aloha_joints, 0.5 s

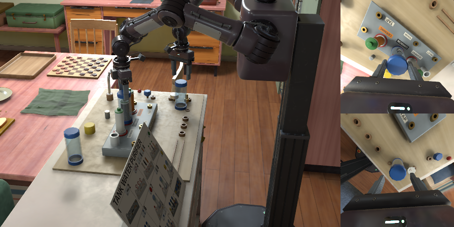R joints 113 47 -120 125 -71 6 105, 383 -184 179, 0 0 -100, 86 -51 -1, 71. L joints 113 0 -138 68 -51 38 -168, 593 51 182, 0 0 -100, -51 86 0, 57. Torso joints 838. Base. Camera 179 1505 922, 13 -86 -49, -99 -15 0
[1.966, -0.008, -2.414, 1.178, -0.889, 0.669, -2.930, 0.52, 1.974, 0.827, -2.088, 2.189, -1.240, 0.097, 1.841, 0.65, 0.838, 0.000, 0.000, 0.000]

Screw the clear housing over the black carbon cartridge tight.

[1.967, -0.007, -2.413, 1.177, -0.894, 0.671, -2.925, 0.66, 1.974, 0.828, -2.088, 2.190, -1.240, 0.096, 1.841, 0.65, 0.838, 0.000, 0.000, 0.000]
